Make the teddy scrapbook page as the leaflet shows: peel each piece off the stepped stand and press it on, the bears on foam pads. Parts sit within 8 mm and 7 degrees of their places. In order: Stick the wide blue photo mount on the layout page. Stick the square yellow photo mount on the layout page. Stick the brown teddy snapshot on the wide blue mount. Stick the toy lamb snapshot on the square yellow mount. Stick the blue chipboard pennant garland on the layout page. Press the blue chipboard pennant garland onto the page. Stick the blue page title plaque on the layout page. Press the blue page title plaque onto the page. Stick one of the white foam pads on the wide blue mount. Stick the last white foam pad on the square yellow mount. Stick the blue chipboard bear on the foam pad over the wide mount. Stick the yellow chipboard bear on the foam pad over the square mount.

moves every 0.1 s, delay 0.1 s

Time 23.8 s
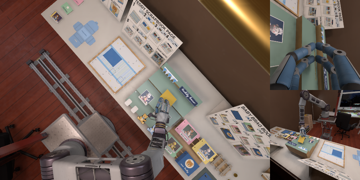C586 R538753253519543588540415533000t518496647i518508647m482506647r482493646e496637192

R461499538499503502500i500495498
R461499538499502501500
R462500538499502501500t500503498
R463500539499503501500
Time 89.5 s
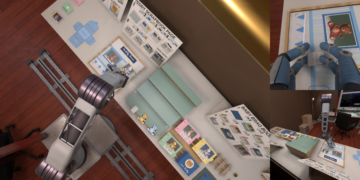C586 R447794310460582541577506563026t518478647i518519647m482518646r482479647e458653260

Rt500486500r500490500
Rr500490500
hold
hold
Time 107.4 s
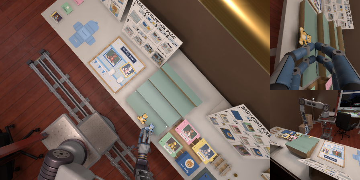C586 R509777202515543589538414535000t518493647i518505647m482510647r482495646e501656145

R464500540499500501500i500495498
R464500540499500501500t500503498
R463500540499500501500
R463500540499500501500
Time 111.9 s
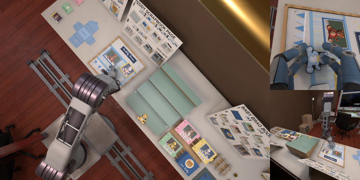C586 R445793308476580555575480563035t518475646i518525646m482525647r482475646e454650261

R501503502491500510500
R502502501494500507500
hold
Rr500502499
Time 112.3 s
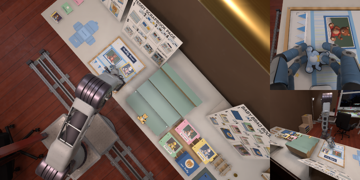C586 R446794308466582547576495564034t518475646i518525646m482525646r482473648e456651260

Rr500503499
R499502500499500501500t500498500i500502500m500503501r500501498
R499502500497500504500t500495500i500506500m500507501r500496498
R498503499495500506500t500491500i500509500m500513501r500492498
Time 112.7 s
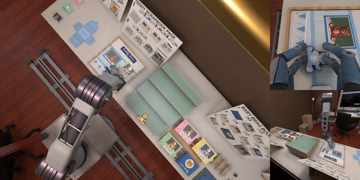C586 R446794308465582545576497564038t518473646i518527646m482525646r482473647e457651260

R496504496t500491500i500509500m500516501r500489499
R495503495498500502500m500515501r500493500
R496504496m500513501r500497501
R497505498m500511501
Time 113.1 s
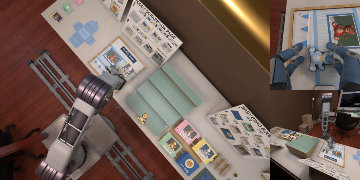C586 R444794307462582543576502565055t518464646i518535646m482535645r482464646e457651260

R498506499499501502500m500510502
R499505499
R498499498498500502500
R496494497498500502500
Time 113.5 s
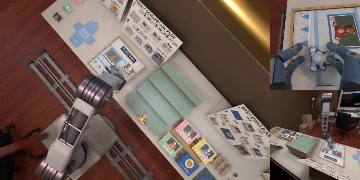C586 R444793306462582542577503564056t518464646i518535646m482539646r482464647e457651260

R489494492m500506502
R484498487m500496500
R487505490m500492499
R494510496m500492499
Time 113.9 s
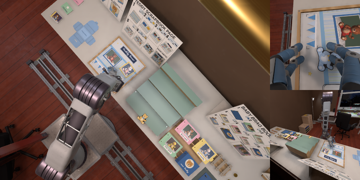C586 R439793303461582542577504564056t518464646i518535646m482541647r482464647e455649260

R498509499
R499509499m500496500
Rm500496501
R498506498
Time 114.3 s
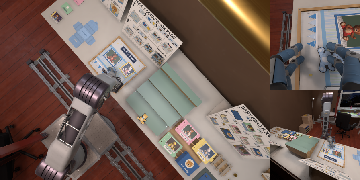C586 R439794303462582543576502564056t518464646i518535646m482538645r482464647e455650261

R497494497501500499500m500497502
R496482496504500496500m500496502
R498482498504500496500m500498501
Rm500501500
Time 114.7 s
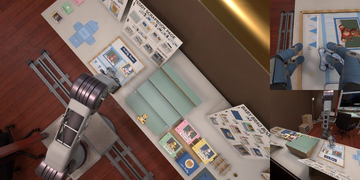C586 R438789302465582546576496565056t518464646i518535646m482535647r482464647e453646260

hold
hold
R504498486502500497500t500501500i500498500m500497499r500502500
R508496471505500494500t500505500i500495500m500494500r500505500
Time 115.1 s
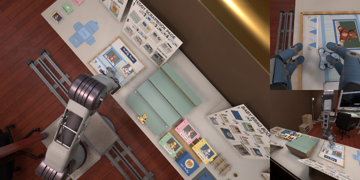C586 R439789302466582546576495565056t518464646i518535646m482536647r482464647e453645259

R512495458507500492500t500508500i500492500m500490500r500508500
R513496453509500491500t500511500i500489500m500489500r500511500
R515495450509500490500t500511500i500488500m500488500r500512500
R516496450509500489500t500507500i500495500m500495500r500506500
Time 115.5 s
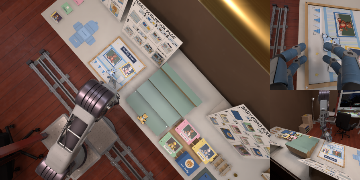C586 R444787284476580555575480563037t518473646i518527647m482526647r482473647e460642253

R517497451509499489500t500504500i500495500m500495500r500505500
R519498452509499489500i500497499m500496499r500503499
R521499453509499490500t500507498i500488496m500488496r500512496
R523500454509500490500t500502500i500498500m500499500r500502500
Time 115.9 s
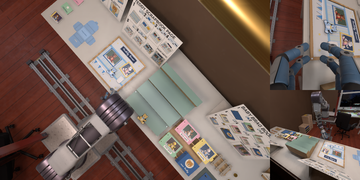C586 R453785260489575566569458560022t518480646i518518645m482517646r482481646e482649236

R526502456509500489500t500504499i500494499m500494499r500506499
R528503457509500489500t500498501i500504502m500505502r500496502
R530504458509499490500
R531504460509499490500
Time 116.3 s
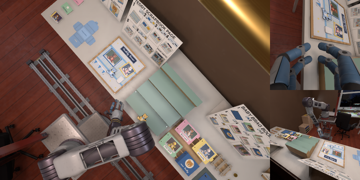C586 R464786242499566575560441553020t518482646i518517646m482517646r482483646e501659207

R533505462509500490500
R534506462509500490500
R535507462509500490500
R535507463509500490500
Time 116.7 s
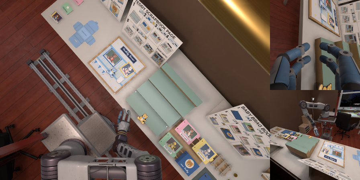C586 R479788226508556583550426545022t518481646i518519646m482519646r482481646e508666172

R534507465509500490500
R534507469508499491500
R532507480506500493500
R529506492505500495500
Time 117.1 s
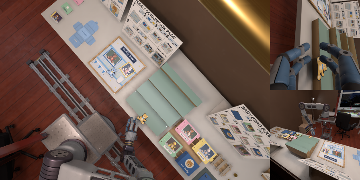C586 R493791213514545588540416536022t518481646i518519646m482519646r482481646e507672152

R522504502
R515503507
R508501507
hold
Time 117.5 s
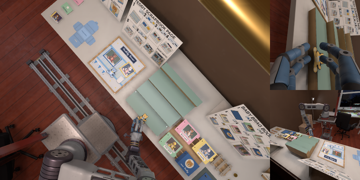C586 R500792214515542590538414534022t518481646i518519646m482519646r482481646e507673154

hold
hold
R500501501500501499500t500503500i500497500m500497500r500503500
R501501501t500504500i500496500m500495500r500505500
R501501501500500499500t500504500i500496500
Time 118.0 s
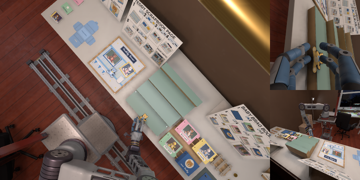C586 R500792215516542589537414534018t518483646i518517646m482517647r482483646e508674155

Rt500504500i500496500m500495500r500505500
Rt500504500i500496500m500495500r500505500
Rt500504500i500496500m500495500r500505500
Rt500504500i500495500m500495500r500505500
